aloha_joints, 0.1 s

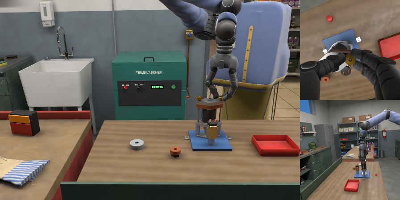R joints 121 13 -110 111 -67 23 90, 639 83 203, 0 0 -100, -15 99 0, 12, tips 0 -21 176, 15 10 176, -15 17 178. Torso joints 673. Base. Camera 1694 437 578, -78 -53 -34, -56 83 -2
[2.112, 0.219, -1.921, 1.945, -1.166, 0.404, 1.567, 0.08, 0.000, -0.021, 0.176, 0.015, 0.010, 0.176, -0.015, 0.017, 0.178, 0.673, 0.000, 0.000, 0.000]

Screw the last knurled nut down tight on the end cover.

[2.113, 0.214, -1.921, 1.936, -1.169, 0.410, 1.566, 0.00, 0.000, -0.012, 0.172, 0.015, 0.006, 0.174, -0.015, 0.008, 0.175, 0.673, 0.000, 0.000, 0.000]
